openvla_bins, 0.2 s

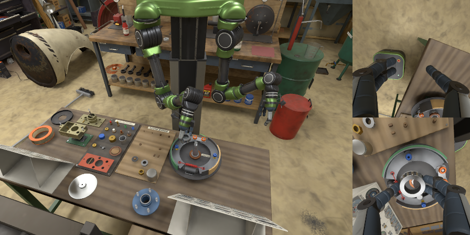R 47 102 1076, 1 73 68, 48 -60 64, 45, tips 0 -30 145, 12 32 147, -12 32 147. L 515 6 1203, 1 74 68, -4 68 -74, 61, tips 0 40 145, 12 -39 147, -12 -39 147. Base. Camera 998, -1 -73 -68

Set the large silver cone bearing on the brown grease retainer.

151 128 121 128 125 126 62 128 128 128 128 128 128 128 128 128 128 128 128 128 128 128 125 128 128 128 128 128 128 128 128 128 128 128 128
